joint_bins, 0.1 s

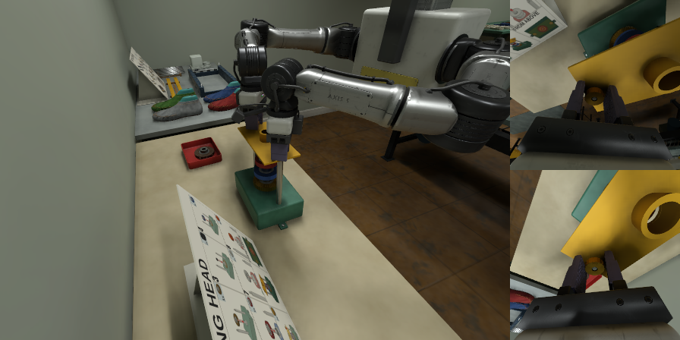R joints 98 26 -96 89 97 -87 113, 563 -92 247, 0 0 -100, 77 64 0, 32. L joints 88 22 -82 81 87 -97 -166, 595 84 248, 0 -1 -100, -70 -71 0, 33. Torso joints 310. Base. Camera 908 492 572, -40 -69 -60, -85 52 -4

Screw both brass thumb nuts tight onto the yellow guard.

128 128 128 128 128 128 129 111 128 128 128 128 128 128 128 100 128 128 128 128
